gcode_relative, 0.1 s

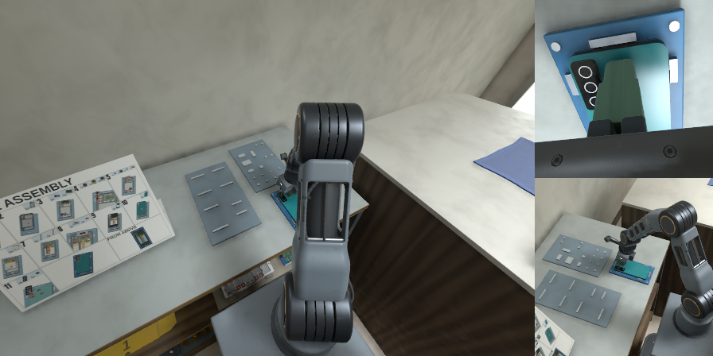R 443 -205 37, 20 0 -98, -1 -100 -1, 0. Base. Head -29 47. Camera 10 128 690, 60 -33 -73, -48 -87 0

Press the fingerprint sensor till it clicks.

G91 G1 X-0.1 Y-0.1 Z0.8
